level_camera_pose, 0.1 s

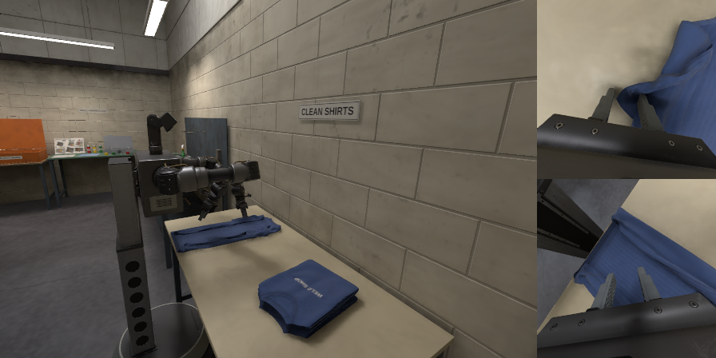R -392 587 1378, -50 86 2, 20 10 98, 38. L -164 706 1697, 22 97 11, 49 -1 -87, 41. Base. Camera 722, 0 24 97, 100 -2 0
R402647595450586502520510598038 L459677674522597511549499413041 B500500500

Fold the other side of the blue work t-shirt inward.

L459678674521597512549500413030
